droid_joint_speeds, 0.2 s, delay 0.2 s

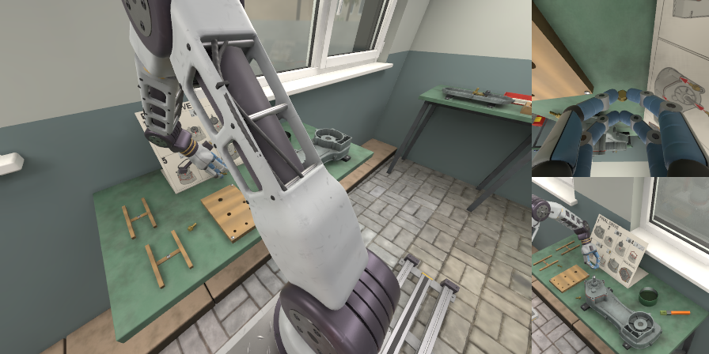R joints -6 35 103 -41 58 41, 842 -87 51, -8 -57 -82, 99 -14 0, 10, tips 18 -10 146, 18 16 146, -18 5 147, -18 -8 146. Torso joints 328. Base. Head -39 40. Camera 303 136 490, 59 -48 -64, -63 -77 0

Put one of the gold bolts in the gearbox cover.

[0.00, 0.00, 0.00, 0.00, 0.00, 0.00, 1.00, 0.000, 0.000, 0.000, 0.000, 0.000, 0.000, 0.000, 0.000, 0.000, 0.000, 0.000, 0.000, 0.000, 0.000, 0.000, 0.00, 0.00, 0.00]
